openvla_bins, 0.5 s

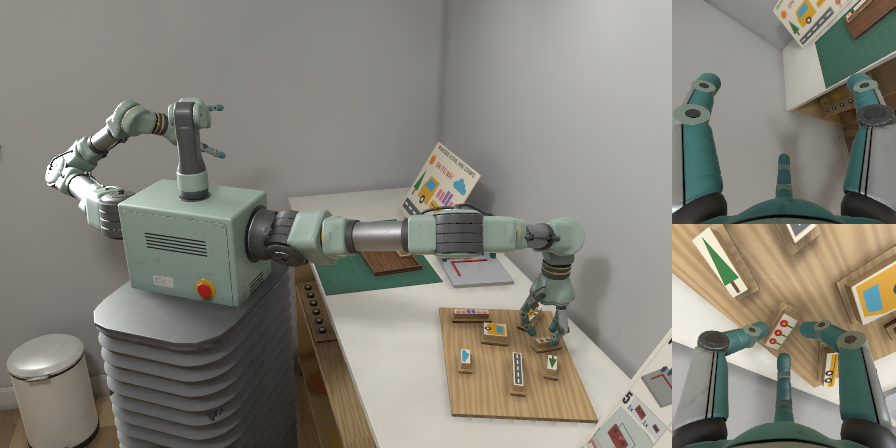R 476 244 1413, 1 92 40, -25 -39 89, 42, tips 0 -29 147, 25 15 146, -26 15 147. L -352 -250 1777, 75 11 66, 40 71 -58, 142, tips 0 82 147, 71 -41 147, -71 -41 147. Base. Camera 846, -1 -92 -40

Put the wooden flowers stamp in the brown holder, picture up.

128 135 131 128 128 128 48 128 131 128 125 127 128 131 127 128 128 128 128 128 128 128 255 128 128 128 128 128 128 128 128 128 128 128 128
